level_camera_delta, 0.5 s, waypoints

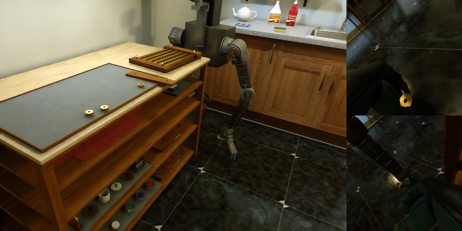R 336 881 1816, 72 58 38, 10 46 -88, 26, tips 15 27 124, 24 67 125, 6 67 125, -10 40 66. L 501 1246 1513, -1 100 4, -44 -4 90, 22, tips 15 -28 124, 24 -65 126, 6 -64 125, -10 -42 57. Base. Camera 1295, 2 50 87, 100 -5 0

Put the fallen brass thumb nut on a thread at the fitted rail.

R500500500500500500501i500500500m500499500r500500499 L499440501500500500485t502482495i499508497m500508497r500498499 B500500500
